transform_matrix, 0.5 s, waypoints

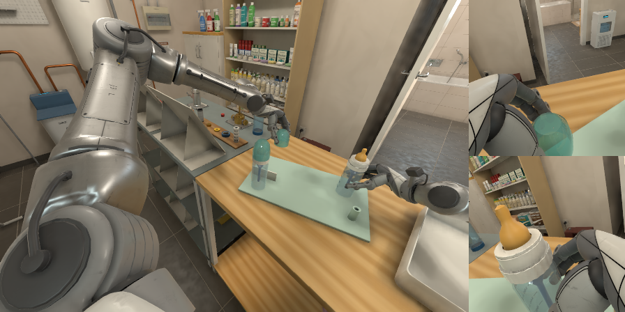R 723 63 79, -13 80 -59, 98 17 1, 47, tips 13 18 134, 25 81 135, 7 83 135, -11 80 131. L 710 329 147, -1 -44 -90, -100 2 0, 46, tips 13 -19 134, 26 -81 135, 7 -81 135, -11 -46 61. Base. Camera 122 59 501, 61 53 -58, 66 -75 0
right matrix: -0.113 0.985 -0.131 0.723 0.577 0.173 0.798 0.063 0.809 0.014 -0.588 0.079; gripper: 0.047; thumb: 0.013 0.018 0.134; index: 0.025 0.081 0.135; middle: 0.007 0.083 0.135; ring: -0.011 0.080 0.131
left matrix: -0.014 -1.000 -0.012 0.710 -0.896 0.018 -0.444 0.329 0.445 0.004 -0.896 0.147; gripper: 0.046; thumb: 0.013 -0.019 0.134; index: 0.026 -0.081 0.135; middle: 0.007 -0.081 0.135; ring: -0.011 -0.046 0.061
base: 0.000 0.000 0.000

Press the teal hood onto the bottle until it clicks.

right matrix: -0.113 0.985 -0.131 0.723 0.575 0.172 0.800 0.063 0.810 0.015 -0.586 0.077; gripper: 0.033; thumb: 0.017 0.055 0.123; index: 0.023 0.062 0.130; middle: 0.007 0.071 0.132; ring: -0.011 0.075 0.130
left matrix: 0.121 -0.991 0.054 0.714 -0.889 -0.133 -0.439 0.223 0.442 0.006 -0.897 0.208; gripper: 0.031; thumb: 0.015 -0.047 0.128; index: 0.024 -0.068 0.133; middle: 0.007 -0.066 0.131; ring: -0.011 -0.047 0.060
